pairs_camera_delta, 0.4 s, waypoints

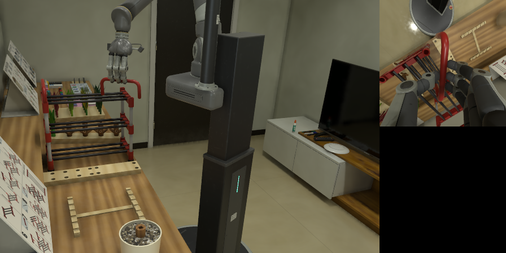R -318 -220 1633, -8 98 18, -16 16 -97, 11, tips 0 -18 176, 30 17 178, 0 17 178, -30 16 178. Base. Camera 846, 6 -93 -36

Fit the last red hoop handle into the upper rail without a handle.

position x=-4 y=-44 z=+54 rotation rx=-2.4 ry=+32.9 rz=+14.7 grip=-11 thumb thumb_x=+0 thumb_y=+11 thumb_z=-5 index index_x=+0 index_y=-6 index_z=-2 middle middle_x=+0 middle_y=-5 middle_z=-2 ring ring_x=+0 ring_y=-8 ring_z=-3 | base forward=+0 left=+0 turn_left=+0.0
